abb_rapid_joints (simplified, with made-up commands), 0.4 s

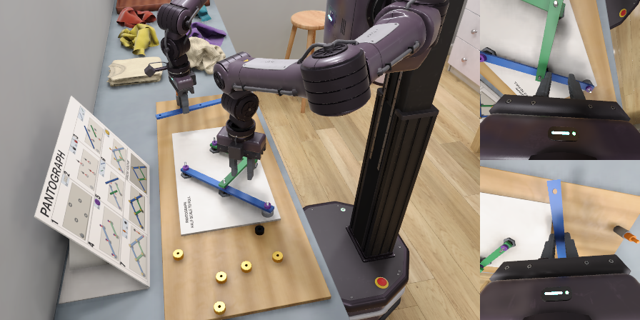R joints 93 30 -114 80 -68 6 127, 542 -180 875, 0 0 -100, 24 -97 0, 18. L joints 91 42 -110 110 -71 -6 35, 419 166 872, 0 0 -100, -85 52 0, 33. Torso joints 752. Base. Camera 540 924 1541, -12 -77 -63, -98 18 -3
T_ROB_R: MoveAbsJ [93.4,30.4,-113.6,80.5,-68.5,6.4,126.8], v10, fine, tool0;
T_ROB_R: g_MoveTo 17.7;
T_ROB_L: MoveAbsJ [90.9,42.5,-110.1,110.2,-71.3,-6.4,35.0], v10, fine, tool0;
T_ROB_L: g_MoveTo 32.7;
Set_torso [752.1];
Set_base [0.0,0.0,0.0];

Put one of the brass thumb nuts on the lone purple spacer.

T_ROB_R: MoveAbsJ [94.0,20.3,-111.9,81.5,-69.9,6.5,122.3], v300, fine, tool0;
T_ROB_R: g_MoveTo 0.0;
T_ROB_L: MoveAbsJ [90.4,54.7,-109.8,113.6,-71.6,-7.8,42.8], v200, fine, tool0;
T_ROB_L: g_MoveTo 36.7;
Set_base [-0.2,-0.1,0.0];
